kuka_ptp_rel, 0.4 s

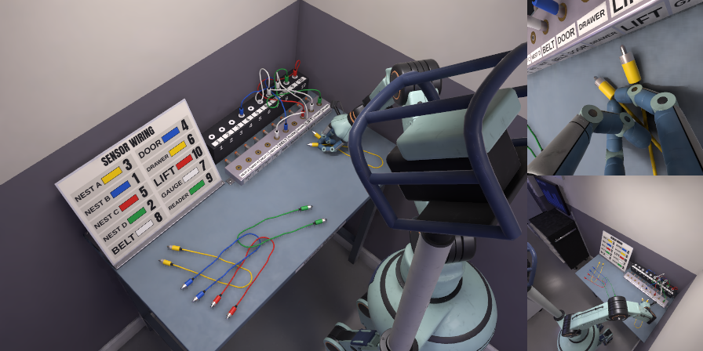R joints 39 46 98 67 49 42, 499 -221 13, 46 45 -76, -55 -53 -65, 15, tips 0 29 102, 9 3 143, -8 4 143. Torso joints 287. Base. Camera -89 673 1240, 41 -43 -80, -72 -70 0

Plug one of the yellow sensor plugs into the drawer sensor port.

PTP_REL {A1 0.65, A2 -4.48, A3 1.68, A4 -2.49, A5 1.48, A6 3.08}
GRIP(1.2)
